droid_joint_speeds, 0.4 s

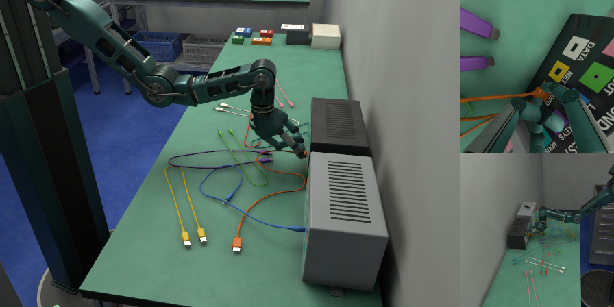R joints -17 39 68 2 -105 1, 653 180 904, 63 22 -75, 73 19 66, 27, tips 0 30 106, 16 9 157, -15 9 156. Torso joints 691. Base. Camera 868 -692 1488, -36 75 -56, 91 42 -1

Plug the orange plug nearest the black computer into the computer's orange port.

[0.00, -0.01, 0.03, 0.00, -0.01, 0.00, 0.69, 0.000, 0.000, 0.000, 0.067, 0.040, 0.017, -0.071, 0.039, 0.018, 0.000, 0.000, 0.000, 0.000]
